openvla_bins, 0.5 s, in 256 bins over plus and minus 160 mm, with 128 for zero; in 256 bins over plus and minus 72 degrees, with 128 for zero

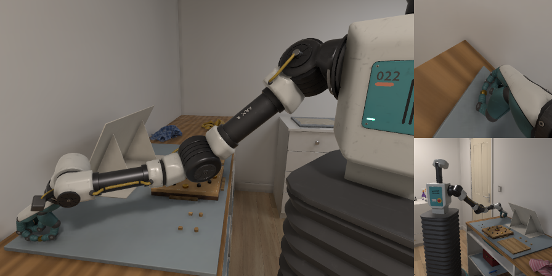R -435 271 594, -1 96 28, -100 -1 -1, 2, tips 17 34 106, 18 58 108, 7 44 68, -10 40 60, -21 40 54. Base. Camera 434, 0 -96 -28

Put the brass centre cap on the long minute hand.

129 119 125 128 128 128 0 128 127 128 128 129 128 128 129 125 128 129 127 128 129 125 128 128 128
